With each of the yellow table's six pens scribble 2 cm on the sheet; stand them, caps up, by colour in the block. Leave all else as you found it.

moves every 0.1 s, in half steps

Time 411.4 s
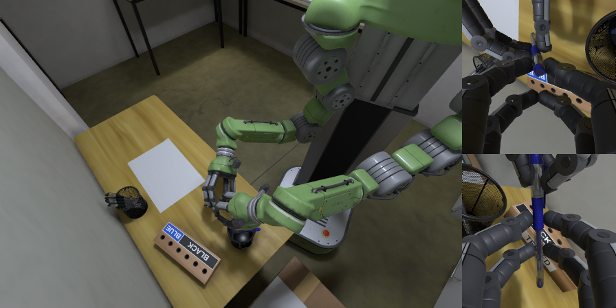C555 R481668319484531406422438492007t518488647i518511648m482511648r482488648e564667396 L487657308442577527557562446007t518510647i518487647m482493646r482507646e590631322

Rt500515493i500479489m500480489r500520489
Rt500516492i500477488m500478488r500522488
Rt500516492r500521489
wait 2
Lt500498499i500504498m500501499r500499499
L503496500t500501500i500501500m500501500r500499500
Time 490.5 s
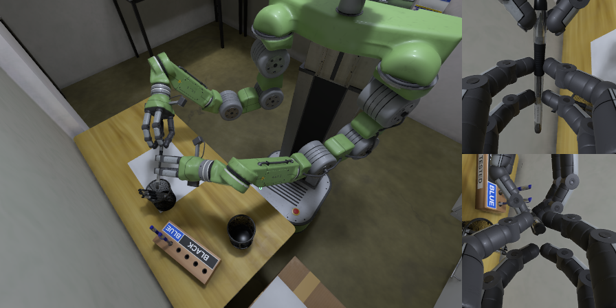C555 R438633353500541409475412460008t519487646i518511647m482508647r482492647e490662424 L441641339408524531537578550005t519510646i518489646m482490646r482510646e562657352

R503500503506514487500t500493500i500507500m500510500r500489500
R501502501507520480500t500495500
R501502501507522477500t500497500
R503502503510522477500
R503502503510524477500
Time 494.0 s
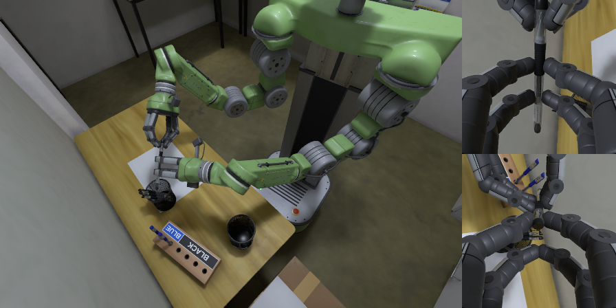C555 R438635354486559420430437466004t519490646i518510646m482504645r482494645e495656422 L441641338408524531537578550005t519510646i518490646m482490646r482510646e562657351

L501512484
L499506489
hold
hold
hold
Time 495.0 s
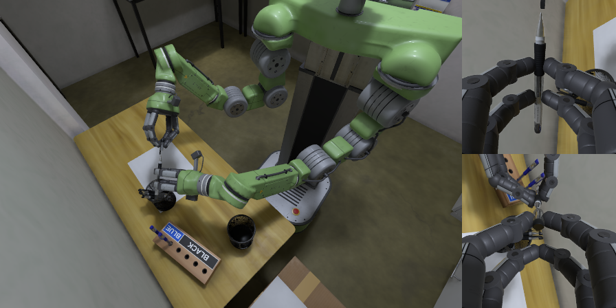C555 R438635354486559420430437466004t519490646i518510646m482504645r482494645e495656422 L440647332408524531537579549005t519510646i518490646m482490646r482510646e561657348

L518514527485500502500
R504498501i500477488m500481489 L533520556473500506500
Rr500519490 L541530577464502508500
Ri500477489 L540536587457504509500
Rt500514493i500478489 L534540587452504508500
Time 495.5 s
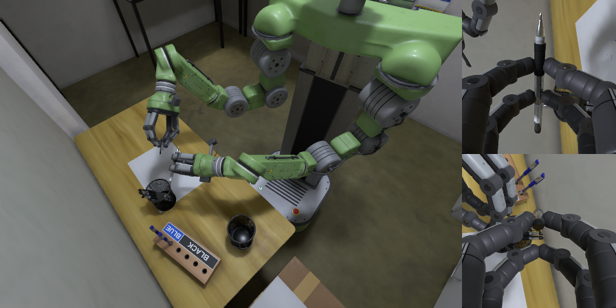C555 R438635355486559420430437466005t519490646i518510646m482505645r482494645e495656422 L448655349407528523533592521005t519510646i518490646m482490646r482510646e571667359

L526546585448504507500
L518548581445506507500i500520490r500479489
L505548572442506507500
L495550563442506507500
L481550551444508503500
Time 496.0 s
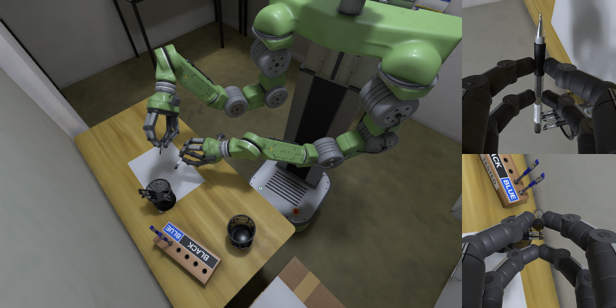C555 R438635355486559420430437466005t519489646i518510646m482505645r482494645e494656422 L450668367406531513527593475005t519510646i518490646m482490646r482510646e580675370

L468550538442508502500
L455548526442508502500
L444548517443508500500
L435548506446508497500
L435548498452506497500
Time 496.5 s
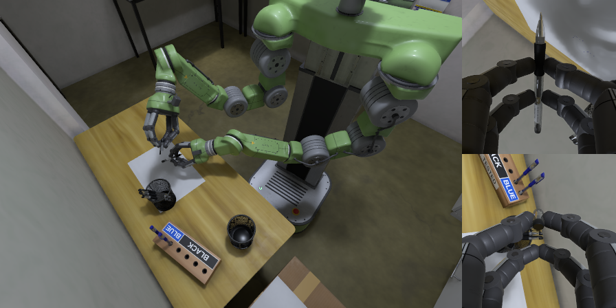C555 R438635355486559420430437466005t519489646i518510646m482505645r482494645e495656422 L434683374407536501524562425005t519510646i518490646m482490646r482510646e570676373

L453544492467504497500
L473536491483502498500
L491524489
L501512487499500501500
L501506487
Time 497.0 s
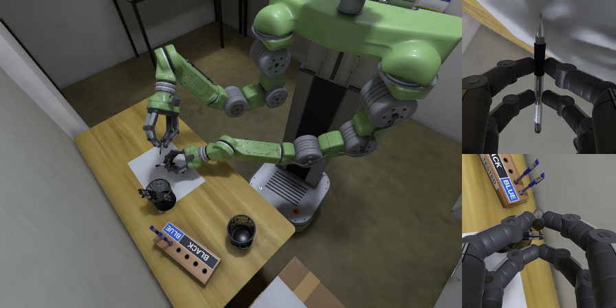C555 R438635354486559420430437466005t519489646i518510646m482505645r482494645e495656422 L428690371407537498523552418005t519510646i518490646m482490646r482510646e564675373

L497502489
L490500491
L487500494
L494500489
L502498486
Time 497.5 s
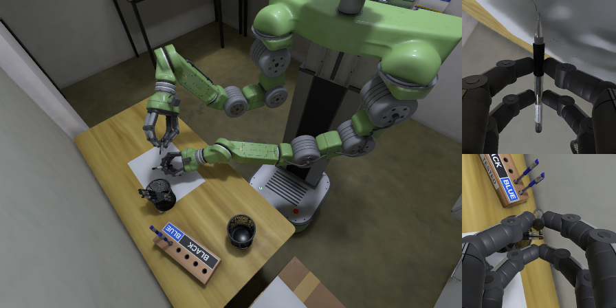C555 R438635355486559420430437466005t519489646i518510646m482505645r482494645e495656422 L426691368407537498523553418005t519510646i518489646m482490646r482510646e561674372

L505500483
L502500483
L495498488
L491494492
L497482494503500500500
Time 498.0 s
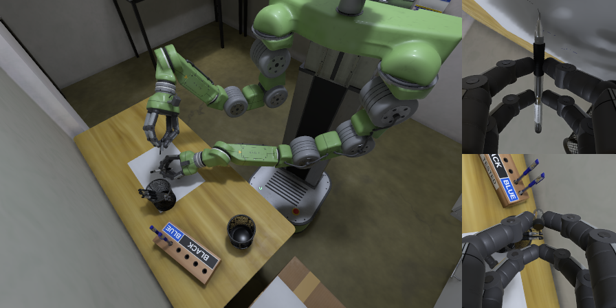C555 R438635354486559420430437466005t519489646i518510646m482505645r482494645e495656422 L425690365407537498523553418005t519510646i518489646m482490646r482510646e560674371

L511468499507498501500
Re491508498 L538456505521496503500e507496501
L560448511537494504500
L573446509548494503500
L575446503555492501500
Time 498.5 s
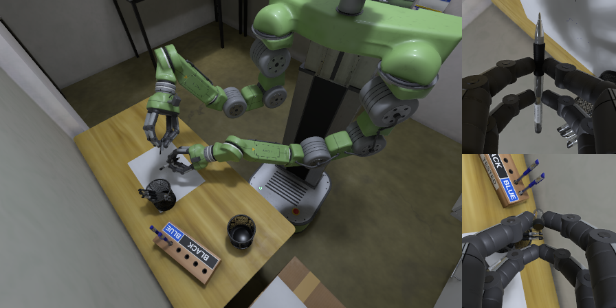C555 R438635355486559420431437466005t519489646i518510646m482505645r482494645e494657422 L438678366406535505525575439005t519510646i518489646m482490646r482510646e569675370

L565444494558492501500
L552446485559494500500
L540446471561494498500
L528444460559494497500
L514444448558494496500
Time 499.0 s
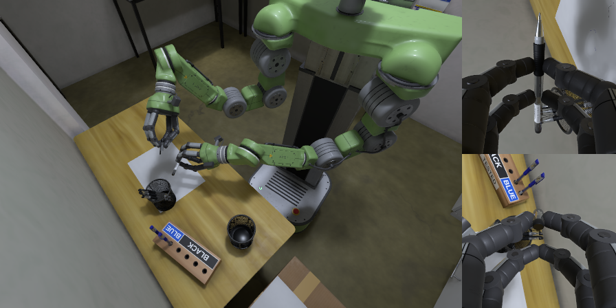C555 R438635355486559420430437466005t519489646i518510646m482505645r482494645e493657422 L449663360406530517529595490005t519510646i518489646m482490646r482510646e578673367

L501444436559496494500
L488446427558496493500
L479448422553496492500
L472452418551496492500
L468458420545498492500
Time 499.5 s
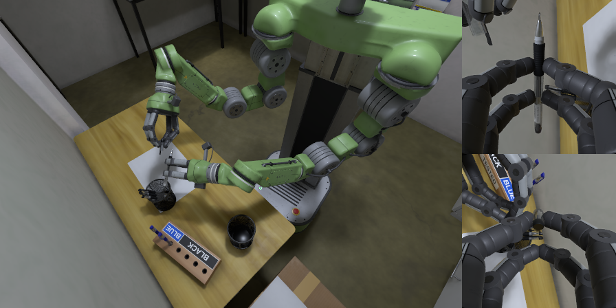C555 R438635354486559420430437466005t519489646i518510646m482505645r482494645e494657422 L443650339407525528535585539005t519510646i518489646m482490646r482510646e567663355

L474468439532498494500
L482478460521498495500
L493488481
hold
hold
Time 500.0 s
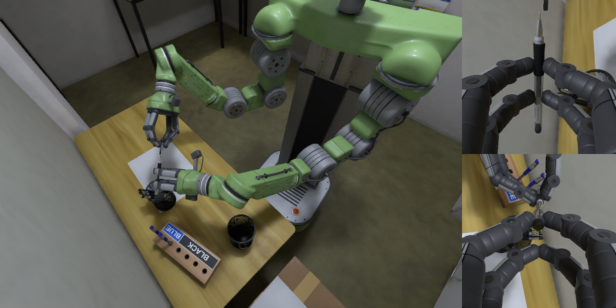C555 R438635354486559420430437466005t519489646i518510646m482505645r482494645e494657422 L440646332408524531538578550005t519510646i518489646m482490646r482510646e561656348

hold
R503500494t499512495i501480491m500484492r500516492 L503500500501500501500
R501502490t499509496i501484493m500488494r500512494
R501506484501500501500t500507497i501487495m500491496r500509496
R500510479t500506498i501490496m500493497r500507497
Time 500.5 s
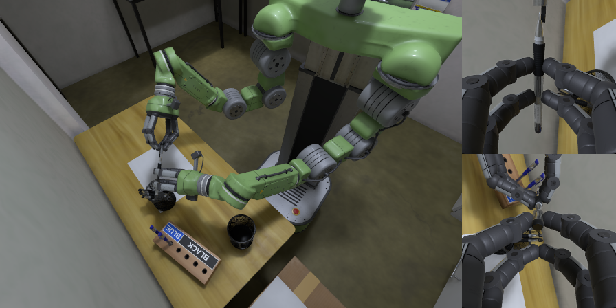C555 R438636352486559421431437465006t518489646i518510647m482505646r482494646e493657421 L440646332408524531537578550005t519510646i518489646m482490646r482510646e561656348

R500514479t500505498i501491497m500495498r500505498
R499514480t500505498i501492497m500496498r500504498
R501510484t500504498i501493497
R501506490i501494498m500497499r500503499
Rt500504499i501494498
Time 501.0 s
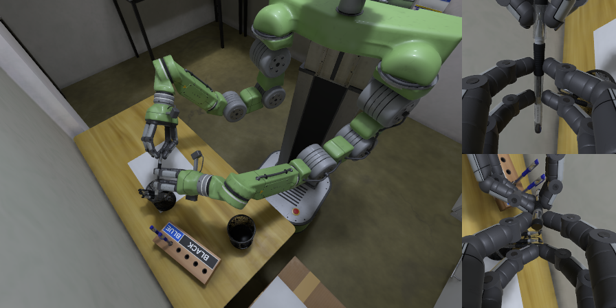C555 R437639347486559421431437465007t518488647i518510647m482506646r482493646e493659419 L440646332408524531537578550005t519510646i518489646m482490646r482510646e561656348

Rt500504499i501495498r500502499
Ri501495498m500497499
Ri501495498m500498499
Rt500506498i501492497m500495498r500505498
R501500499t500512495i501483492m500486493r500515493
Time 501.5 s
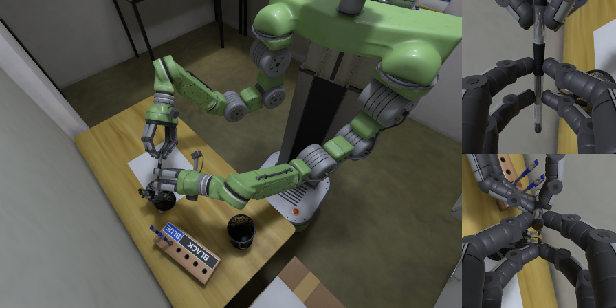C555 R437639347486559421431437465006t518488647i518511647m482506646r482493646e493659419 L440646332408524531537578550005t519510646i518489646m482490646r482510646e561656348

R501502496t500520490i500472484m500475485r500525486
R501504493t500523487i500468480m500471481r500529482
R501506490
R502506489t500522488i500468481
R501508487
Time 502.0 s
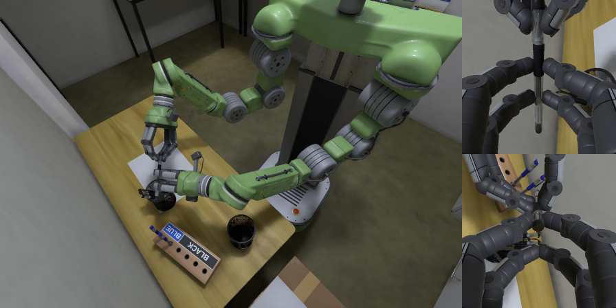C555 R437640345486559420431437465004t518490646i518510646m482504645r482495645e493660418 L440647331408524531537578550005t518509646i518489646m482490646r482510646e561656348

R499510486
R499512486501502499500
hold
L502488510
R502506491
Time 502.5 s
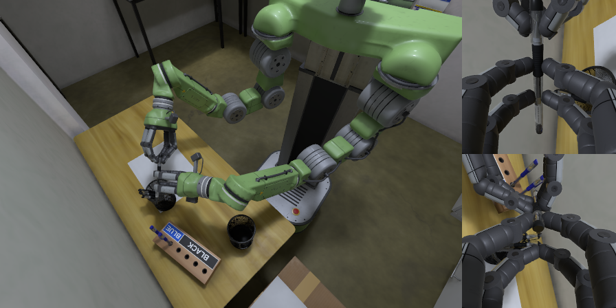C555 R436641344486559420430437465004t518490646i518509646m482504645r482495645e493660418 L439648330408525530538578551005t518509646i518488647m482490646r482510646e561657348

hold
Rt500525486i500464477m500467477r500532478 Lt500484492i500527486m500524487r500474485
R502508491t500530481i500459470m500462470r500538471 L503486511t500475485i500539475m500536476r500462473
Rt500531481i500458469m500461469r500539470 L504484514t500472482i500544469m500541470r500458468
L504482517t500472481
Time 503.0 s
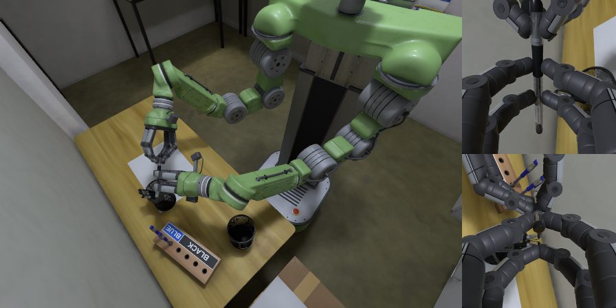C555 R436641344486559420430437466003t518490646i518510645m482504645r482495645e493660418 L440647331408525530538577551004t518508645i518489646m482491646r482509646e561656348

Rt500531481i500457469 L504482520t500471481i500544468m500541470r500460470
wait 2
L504484514
hold
L503484511t501474484i500542471m500538473r500462473
L500494500t500478487i500537477m500533478r500467478
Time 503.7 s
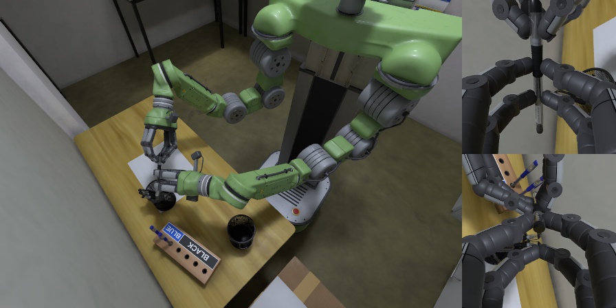C555 R437641345486559420430437466003t518490646i518510646m482504645r482495645e493660418 L440647331408525530538577551003t518508645i518488646m482491646r482509646e561657348

L498504487t500481489i500533481m500529482r500470482
L499504489t500482490i500530483m500527484r500473484
Lt500483491i500527485m500525486r500475486
Lt500484492i500525486m500523487r500477487
L503496503t500485492i500524487m500522488r500478488
